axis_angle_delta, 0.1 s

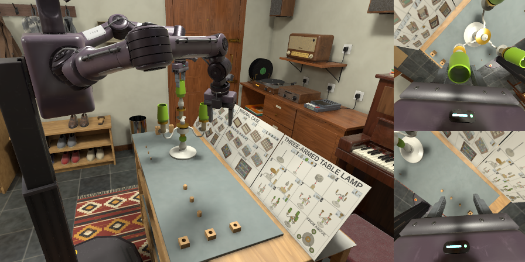R 531 -362 370, 17 12 -98, 54 -84 -1, 68. L 646 151 396, 0 1 -100, -86 -52 0, 51. Base. Camera -22 -1033 714, 50 76 -41, 84 -55 1

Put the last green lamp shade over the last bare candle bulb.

right position: 0.0 -0.1 0.0
left position: 0.1 0.0 -0.5; rotation: 0.98 0.10 -0.15 0.1; gripper: 4.2
base: 0.0 0.0 0.0
